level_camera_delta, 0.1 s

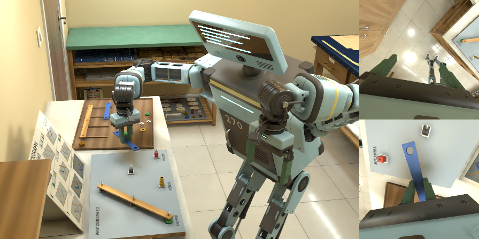R -206 959 1607, -1 100 0, -81 -1 -58, 23. L 239 679 994, 0 100 0, -61 0 79, 110. Base. Camera 1067, 1 47 88, 100 -1 0

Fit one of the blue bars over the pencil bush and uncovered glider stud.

R532500446500483499492 L500500500500500500500
